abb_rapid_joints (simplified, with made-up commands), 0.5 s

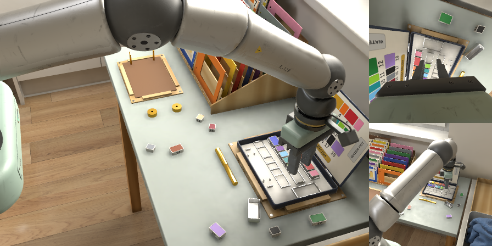R joints 27 65 29 68 -33 55 -102, 681 -130 54, 0 0 -100, -94 -33 0, 30. Torso joints 541. Base. Camera 265 -644 726, 23 71 -67, 95 -30 0
MoveAbsJ [26.9,65.3,29.2,68.0,-33.2,54.7,-102.3], v10, fine, tool0;
g_MoveTo 30.4;
Set_torso [540.6];
Set_base [0.0,0.0,0.0];

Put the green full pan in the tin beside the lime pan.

MoveAbsJ [32.8,68.0,35.3,65.8,-39.3,57.5,-125.7], v100, fine, tool0;
Set_torso [541.9];
Set_base [-0.2,0.0,0.0];
